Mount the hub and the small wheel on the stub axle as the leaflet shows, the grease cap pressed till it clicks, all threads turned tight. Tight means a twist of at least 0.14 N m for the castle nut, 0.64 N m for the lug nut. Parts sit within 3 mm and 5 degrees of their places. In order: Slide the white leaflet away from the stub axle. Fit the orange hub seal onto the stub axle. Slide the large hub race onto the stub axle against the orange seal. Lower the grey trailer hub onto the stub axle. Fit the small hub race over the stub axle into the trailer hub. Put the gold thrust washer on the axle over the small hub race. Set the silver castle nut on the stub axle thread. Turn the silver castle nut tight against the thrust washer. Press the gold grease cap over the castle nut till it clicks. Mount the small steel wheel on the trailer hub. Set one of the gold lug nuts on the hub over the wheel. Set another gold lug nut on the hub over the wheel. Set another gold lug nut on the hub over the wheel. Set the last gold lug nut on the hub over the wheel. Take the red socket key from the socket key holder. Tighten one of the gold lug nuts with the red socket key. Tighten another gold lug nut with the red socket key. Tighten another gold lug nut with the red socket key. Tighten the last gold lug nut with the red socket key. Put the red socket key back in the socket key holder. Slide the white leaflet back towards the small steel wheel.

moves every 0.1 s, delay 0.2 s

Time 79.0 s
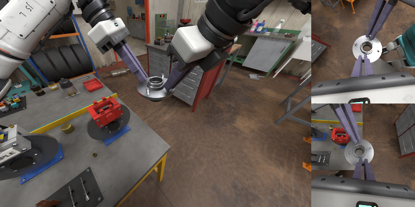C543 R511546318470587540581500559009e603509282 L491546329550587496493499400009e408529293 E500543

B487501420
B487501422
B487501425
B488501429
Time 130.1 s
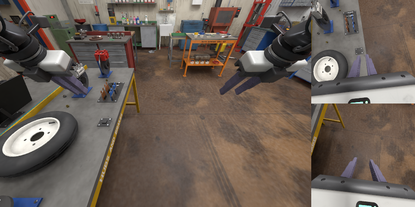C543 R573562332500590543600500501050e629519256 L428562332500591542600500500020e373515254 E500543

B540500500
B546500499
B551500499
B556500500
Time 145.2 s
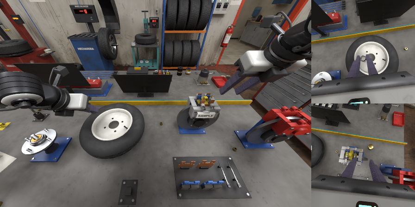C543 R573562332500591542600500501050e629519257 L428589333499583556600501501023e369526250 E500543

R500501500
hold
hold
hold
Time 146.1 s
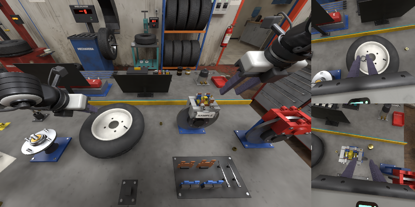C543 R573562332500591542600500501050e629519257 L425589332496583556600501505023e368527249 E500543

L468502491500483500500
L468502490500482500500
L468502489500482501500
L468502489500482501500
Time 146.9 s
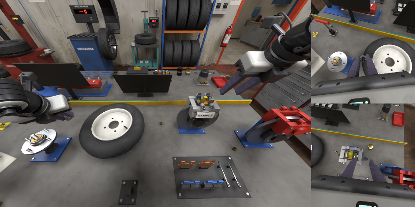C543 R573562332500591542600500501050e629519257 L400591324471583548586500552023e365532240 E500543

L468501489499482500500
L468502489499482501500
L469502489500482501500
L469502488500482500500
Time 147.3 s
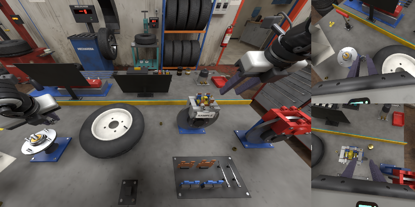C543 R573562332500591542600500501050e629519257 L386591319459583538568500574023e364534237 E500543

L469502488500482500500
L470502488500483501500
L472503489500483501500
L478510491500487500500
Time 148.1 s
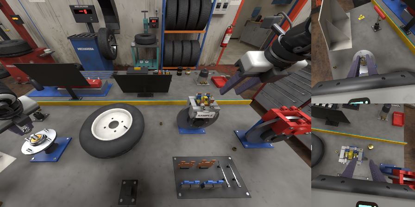C543 R573562332500591542600500501050e629519257 L362598310446583514525500597023e364536234 E500543

hold
hold
hold
hold
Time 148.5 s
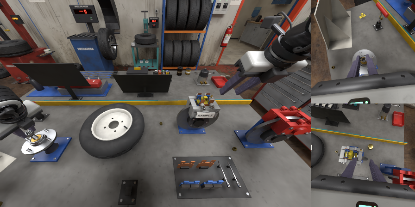C543 R573562332500591542600500501050e629519257 L361601310446583514525500597023e364536234 E500543

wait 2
L500501500
L500503500
L499505500
L499506500
L500506500
L500505500
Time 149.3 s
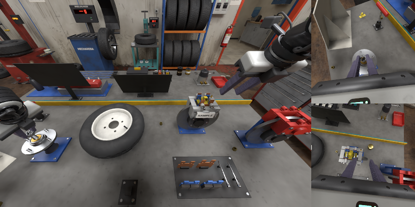C543 R573562332500591542600500501050e629519257 L361602310446583514525500597023e364536234 E500543

L500505500
L500505500
L500506500
L500506500
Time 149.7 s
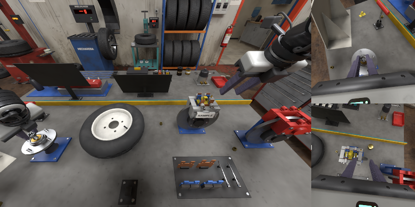C543 R573562332500591542600500501050e629519257 L361605310446583514525500597023e364537234 E500543

L500506500
L500504500
hold
hold
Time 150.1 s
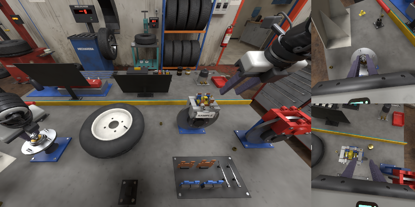C543 R573562332500591542600500501050e629519257 L361607310446583514525500597023e364537235 E500543

L500502500500500500511
hold
hold
hold
hold
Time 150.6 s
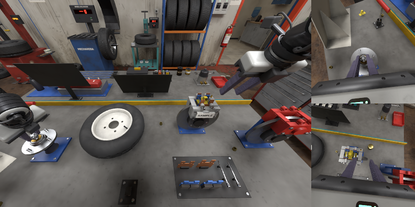C543 R573562332500591542600500501050e629519257 L361608310446583514525501597034e364537235 E500543

hold
L500500500500500498500
L500500500499500495500
L500500500498500490500
L500501500497500487500
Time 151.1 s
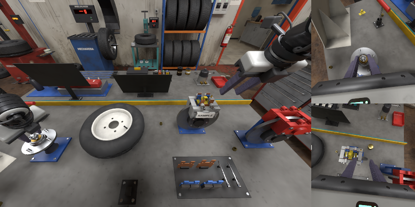C543 R573562332500591542600500501050e629519257 L361608310447584514525500597034e364537235 E500543

L501501500496499484500
L501501500495500482500
L501500500496500482500
L501500499496500483500
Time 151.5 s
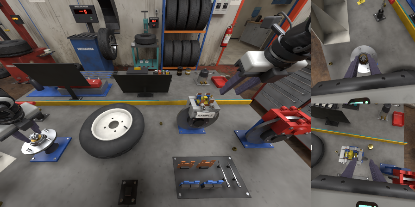C543 R573562332500591542600500501050e629519257 L361608310463593509524500597034e364537232 E500543

L501500499496500484500
L501500500496500486500
L501501501497500490500
L501502500499500494500
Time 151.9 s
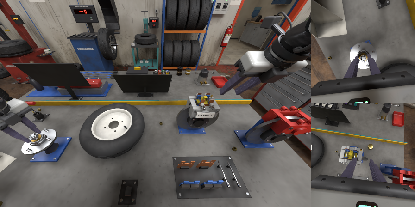C543 R573562332500591542600500501050e629519257 L362608309492600502525500597034e364536234 E500543

hold
hold
hold
L500501500500500500466
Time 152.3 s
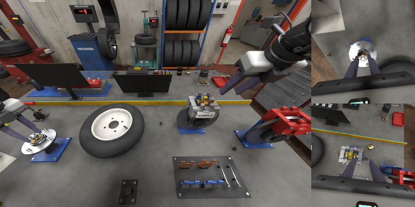C543 R573562332500591542600500501050e629519257 L362608310500600501525499597034e364536234 E500543

hold
hold
hold
hold
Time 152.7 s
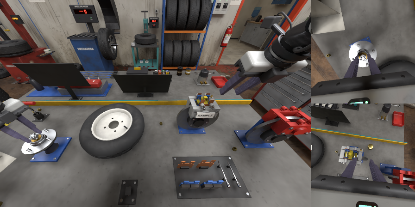C543 R573562332500591542600500501050e629519257 L362609310500600501525499597029e364536234 E500543

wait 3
L499500500499521500500
L499500500500543500500
L499500500500550501500
L499500500500550501500
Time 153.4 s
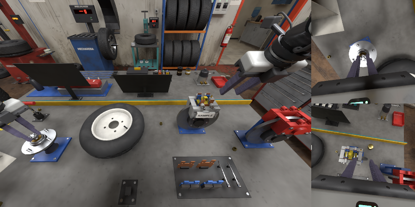C543 R573562332500591542600500501050e629519257 L362609310500600500537500593023e364536234 E500543

L500500500500550501500
L500500500500551501500
L500500500501551501500
L500500500501550501500
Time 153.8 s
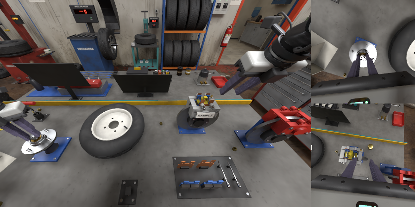C543 R573562332500591542600500501050e629519257 L362609309500600500595500532023e364537234 E500543

L500500500501550501500
L500500500500551501500
L500500500500551501500
L500500500501551501500e500497499
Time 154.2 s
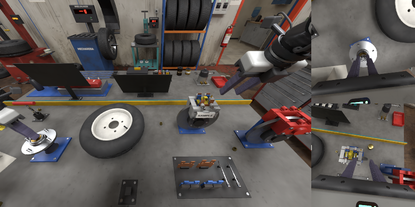C543 R573562332500591542600500501050e629519257 L362609309500600501594500466023e364537234 E500543

L500500500501551501500
L500500500501550501500
L500500500501550501500
L501500500501551501500
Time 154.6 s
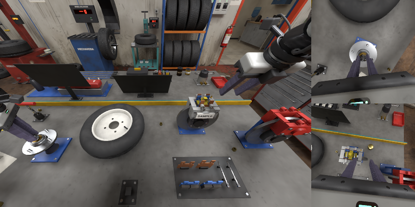C543 R573563332500591542600500501050e629520256 L362610310500600501535501406023e364537234 E500543

L501500500501551501500
L501500500501551500500
L501500500501550500500
L501500500501550500500
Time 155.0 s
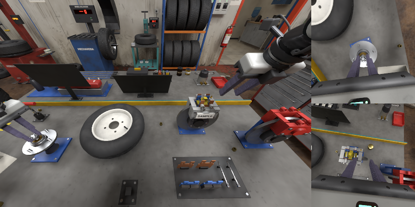C543 R573563332500591542600500501050e629519256 L362610310500600501468501405023e364537234 E500543

L501500500501551500500
L500500500501547500500
L500500499501529500500
L500500499501510500500
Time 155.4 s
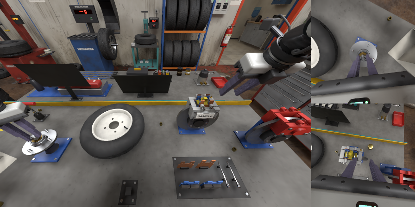C543 R573563332500591542600500501050e629519256 L362610310501600500407501462023e364538234 E500543

hold
hold
L500500500500500500511
hold
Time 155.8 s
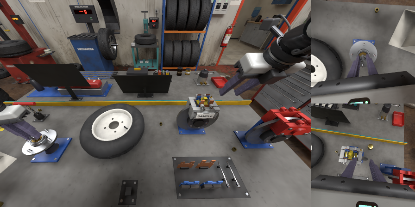C543 R573563332500591542600500501050e629519256 L362610310501600500402501479023e364538234 E500543

hold
hold
hold
hold
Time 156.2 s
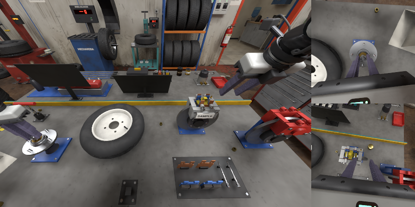C543 R573563332500591542600500501050e629519256 L362610310501600500402501479034e364538234 E500543

L500500500500488500500
L500500500500466500500
L500500500500452500500
L500500500500448500500
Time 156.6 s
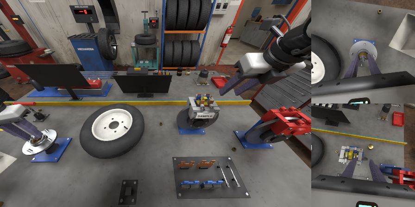C543 R573563332500591542600500501050e629519256 L362610310501600500410501456034e364538234 E500543

L500500499500447500500
L500500500500447500500
L500500500500447499500
L500500500499447499500
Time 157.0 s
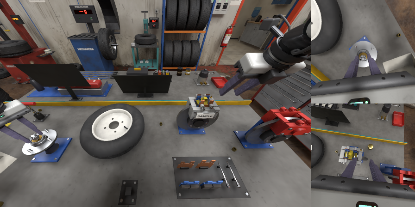C543 R573563332500591542600500501050e629519256 L362610310500600501469501405034e364538234 E500543

L500500500499448500500
L501500500500448500500
L500500500500447500500
L500500500500447500500
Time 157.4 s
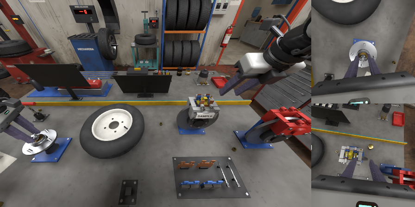C543 R573563332500591542600500501050e629519256 L362610309500600500547500412034e364538234 E500543

L500500500500447500500
L500500500500448500500
L500500500500448500500
L500500500500447500500
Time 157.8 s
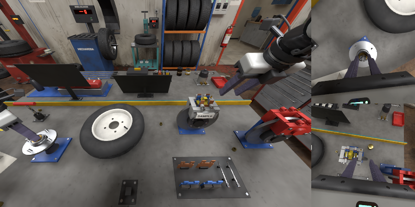C543 R573563332500591542600500501050e629519256 L362610309500600500593500463034e364538234 E500543

L500500500500447499500
Re500500499 L500500500500447499500e500496501
L500500500499447500500
L500499501499448500500
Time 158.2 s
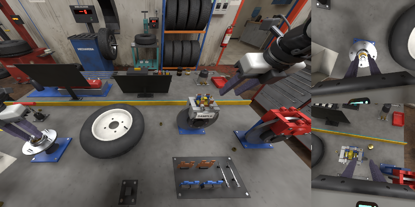C543 R573563332500591542600500501050e629519256 L362610309501600500586499551034e364538234 E500543

L500501499499448500500
L500500500500447500500
L500500500500447500500
L500500500499447500500
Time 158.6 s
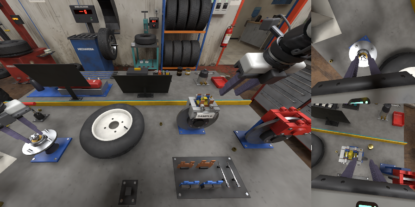C543 R573563332500591542600500501050e629519256 L362610309501600500533500594034e364538235 E500543

L500500500499447500500
L500500500500448500500
L500500500500460500500
L500500500500481500500
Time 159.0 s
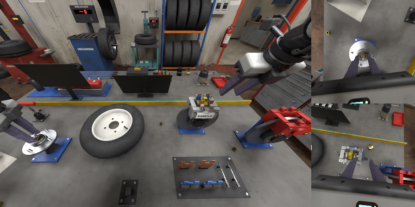C543 R573563332500591542600500501050e629519256 L362610310501600500455500589034e364538234 E500543

L500500500500495500500
hold
L500500500500500500466
hold
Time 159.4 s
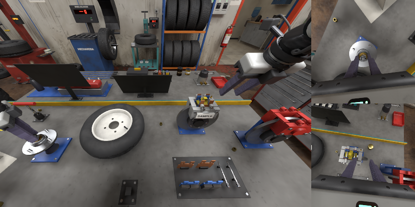C543 R573563332500591542600500501050e629519256 L362610310501600501432500574034e364538234 E500543

hold
hold
hold
hold
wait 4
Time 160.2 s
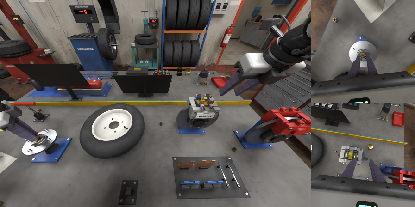C543 R573563332500591542600500501050e629519256 L362610310501600501432500574023e364538234 E500543

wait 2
L500500500500523500500
L500500500500545500500
L500500500500552500500
L500500500501552500500
L500500500501552501500
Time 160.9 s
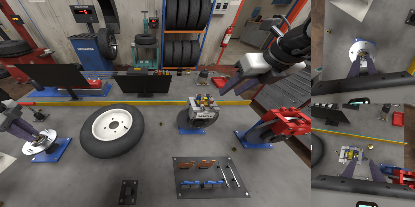C543 R573563332500591542600500501050e629519256 L362610310501600500470500595023e364538234 E500543

L500500500501553501500
L500500500501553500500
L500500500501553501500
L500500500501553501500
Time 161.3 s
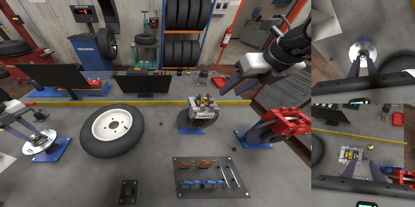C543 R573563332500591542600500501050e629519256 L362610310501600500556500583023e364539235 E500543

L500500500501553500500
L500500500501552500500
L500500500501552500500e499497497
L500500500501553500500
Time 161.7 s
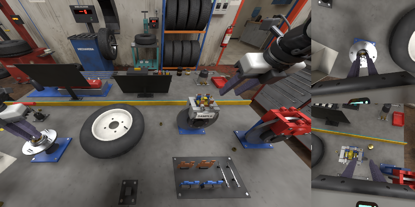C543 R573563332500591542600500501050e629519256 L362610310500600500599500517023e364539235 E500543

L500500500502553500500
L500500500502553500500
L500500500501553500500
L500500500501552500500
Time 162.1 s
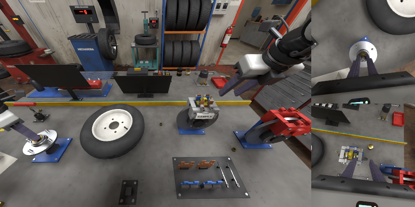C543 R573564332500591542600500501050e629520256 L362611310500600501586500449023e364539234 E500543

L500500500501552500500
L500500500501553500500
L500500500501553500500
L500500500501553500500
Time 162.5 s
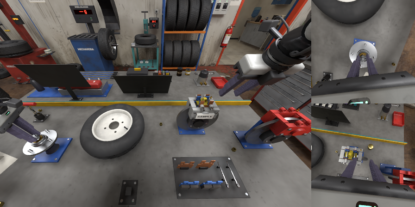C543 R573564332500591542600500501050e629520256 L362611310501600501523500403023e364539234 E500543

L500500500501553500500
L500500500502552500500
L500500500502552500500
L500500500501553500500
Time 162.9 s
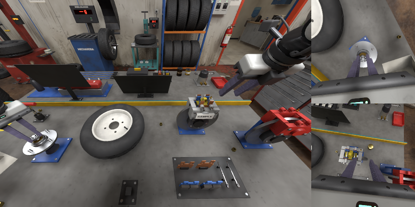C543 R573564332500591542600500501050e629520256 L362611310501600500446501416023e364539234 E500543

L500500500501549500500
L500500500501530500500
L500500500501511500500
hold
